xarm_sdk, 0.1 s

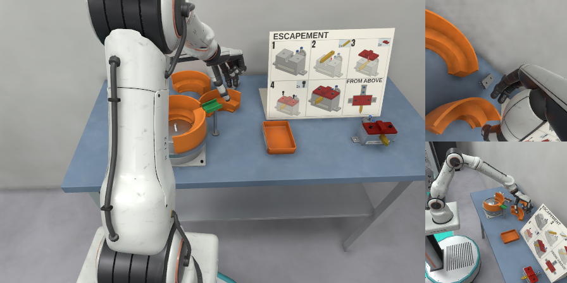R 725 -116 945, -7 -34 -94, 98 -19 -1, 62, tips 21 25 177, 34 108 178, 9 108 178, -14 57 93, -31 56 85. Base. Camera -69 -130 1538, 67 7 -74, 8 -100 -1
arm.set_servo_cartesian([725.3, -116.0, 945.1, -179.6, 20.4, 79.0])
arm.set_gripper_position(388)
arm.move_thumb(21.3, 24.5, 176.7)
arm.move_index(33.5, 108.3, 178.3)
arm.move_middle(8.8, 107.8, 177.7)
arm.move_ring(-13.8, 57.3, 93.2)
arm.move_little(-30.6, 55.7, 84.7)
base.move(0.0, 0.0, 0.0)

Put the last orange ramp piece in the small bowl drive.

arm.set_servo_cartesian([724.9, -115.7, 930.5, -179.7, 20.4, 79.0])
arm.set_gripper_position(385)
arm.move_thumb(21.4, 25.3, 176.7)
arm.move_middle(8.8, 107.2, 177.6)
arm.move_ring(-13.8, 57.3, 93.1)
arm.move_little(-30.1, 55.7, 84.4)
base.move(-0.1, 0.1, 0.0)
